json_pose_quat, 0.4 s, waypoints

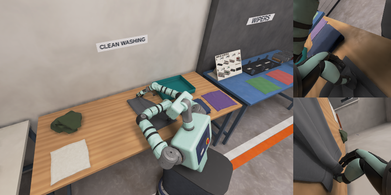R 758 -290 35, 52 11 -85, 39 86 34, 30, tips 12 18 104, 18 61 105, 3 61 105. L 327 -216 30, 11 19 -97, 46 86 22, 28, tips 12 -19 105, 18 -60 105, 3 -60 105. Base. Camera -30 634 1064, 45 -61 -65, -81 -59 -2
{"right": {"position": [0.758, -0.290, 0.035], "rotation": [0.245, 0.239, 0.931, 0.122], "gripper": 0.030, "thumb": [0.012, 0.018, 0.104], "index": [0.018, 0.061, 0.105], "middle": [0.003, 0.061, 0.105]}, "left": {"position": [0.327, -0.216, 0.030], "rotation": [0.030, 0.245, 0.963, 0.108], "gripper": 0.028, "thumb": [0.012, -0.019, 0.105], "index": [0.018, -0.060, 0.105], "middle": [0.003, -0.060, 0.105]}, "base": [0.000, 0.000, 0.000]}

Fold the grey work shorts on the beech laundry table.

{"right": {"position": [0.749, -0.308, 0.038], "gripper": 0.040, "thumb": [0.012, 0.013, 0.104], "index": [0.018, 0.065, 0.105], "middle": [0.003, 0.065, 0.105]}, "left": {"position": [0.317, -0.232, 0.031], "rotation": [0.020, 0.227, 0.971, 0.071], "gripper": 0.038, "thumb": [0.012, -0.014, 0.105], "index": [0.018, -0.065, 0.105], "middle": [0.003, -0.065, 0.105]}}
